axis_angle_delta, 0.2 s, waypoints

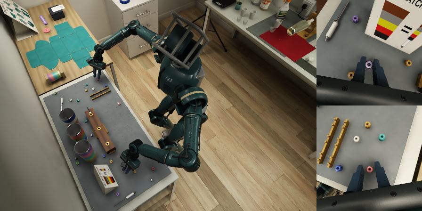R 526 -388 58, 36 35 -87, 71 -71 0, 26. L 486 368 57, 45 23 -86, 45 -89 0, 17. Base. Camera 408 753 1287, -17 -51 -84, -95 32 -1

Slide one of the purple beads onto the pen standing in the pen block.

right position: 0.0 0.0 0.0
left position: 1.1 -5.1 1.9; rotation: -0.10 0.03 -0.99 4.5; gripper: 0.0
